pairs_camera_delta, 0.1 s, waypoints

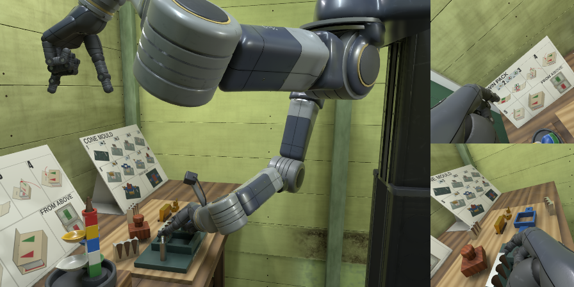R -124 217 809, -81 52 29, 22 -20 96, 36, tips 15 11 124, 15 80 125, 6 45 63, -10 43 56, -22 41 51. L -253 -105 575, 1 98 18, 98 3 -21, 72, tips 15 12 123, 16 -105 124, 6 -44 74, -10 -40 66, -21 -39 60. Base. Camera 427, -1 -98 -18

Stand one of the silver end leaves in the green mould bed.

R: position x=-3 y=+8 z=+2 rotation rx=+0.1 ry=+0.5 rz=+0.8 grip=-16 thumb thumb_x=+0 thumb_y=+5 thumb_z=+0 index index_x=+0 index_y=-5 index_z=+0 middle middle_x=+0 middle_y=+0 middle_z=+0 ring ring_x=+0 ring_y=-1 ring_z=+0 little little_x=+0 little_y=+0 little_z=+0 | L: position x=+0 y=+0 z=+0 rotation rx=+0.0 ry=+0.0 rz=+0.1 grip=-1 thumb thumb_x=+0 thumb_y=+0 thumb_z=+0 index index_x=+0 index_y=+0 index_z=+0 middle middle_x=+1 middle_y=+0 middle_z=+1 ring ring_x=+0 ring_y=+0 ring_z=+0 little little_x=+0 little_y=+0 little_z=+1 | base forward=+0 left=+0 turn_left=+0.0
